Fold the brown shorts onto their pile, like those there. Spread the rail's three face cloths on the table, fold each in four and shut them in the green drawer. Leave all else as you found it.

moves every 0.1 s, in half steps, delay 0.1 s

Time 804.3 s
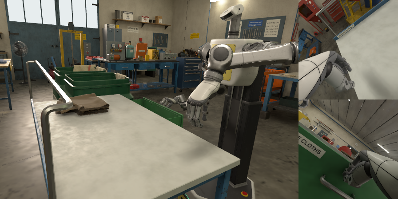C516 R531629644438567459444426463000t517542633i525552635m506550634r489555631e652584666 L550565417521597515579475556030t515472635i524427635m507427635r489426631e649497419

R468500479
R466500479i500503500
R466500477e472518495
R464500477e470518493
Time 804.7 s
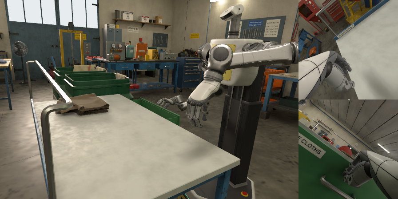C516 R524629639438567459444426463000t517542633i525552635m506550633r489555631e646587666 L550565417521597515579475556030t515472635i524427635m507427635r489426631e649497419

R464498477i501503500e470516495
R464498477i501503500e468516497
R464498475i501503500
R464498475i501503500
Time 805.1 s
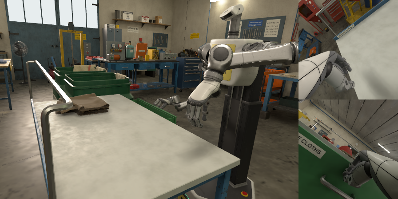C516 R518629635438567459444426463000t517542633i525552635m506550633r489555631e642590665 L550565417521597515579475556030t515472635i524427635m507427635r489426631e649497419

R464498475i501503500
R466500477i501503500
R466500477
R466498477i500503500
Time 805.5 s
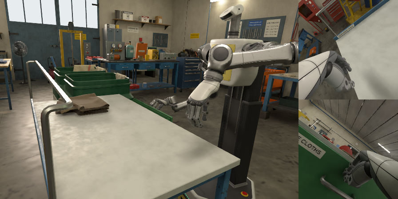C516 R510629630438567459444426463000t517542633i525552635m506550633r489555631e634593664 L550565417521597515579475556030t515472635i524427635m507427635r489426631e649497419

R466498477
R468498479t501504499
R470498479i501502500
R472498481
